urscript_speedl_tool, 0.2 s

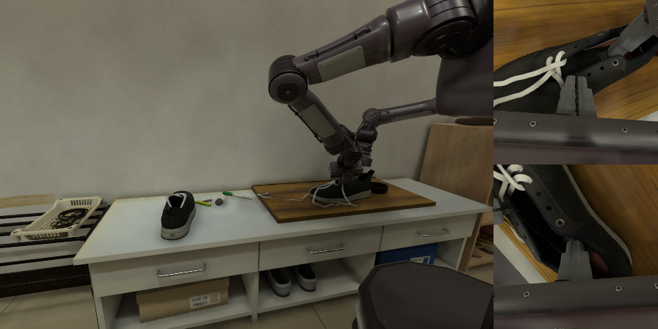R 475 321 973, -21 96 -17, 33 23 91, 0. L 395 299 909, 22 72 66, 98 -16 -15, 2. Base. Camera 808, 1 25 97, 100 -2 0

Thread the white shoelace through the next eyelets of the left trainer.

speedl(in_tool([0.000, 0.000, 0.000, 0.00, 0.00, 0.00]), a=5) # right
rq_move(246) # right
speedl(in_tool([-0.001, 0.001, -0.011, 0.00, 0.00, 0.00]), a=5) # left
rq_move(248) # left
set_base([0.000, 0.000, 0.00])
